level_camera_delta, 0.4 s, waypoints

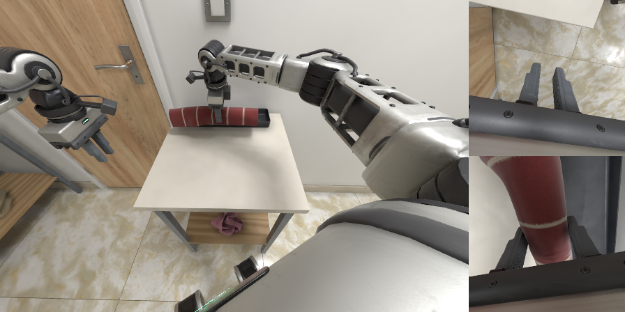R -56 338 523, 1 98 20, 5 -20 98, 52. L -347 307 283, -1 100 0, -5 0 -100, 18. Base. Head -28 48. Camera 441, 0 74 67, 100 0 0

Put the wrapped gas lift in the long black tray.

R510493515503499500490 L500500499500500500500 B500500500
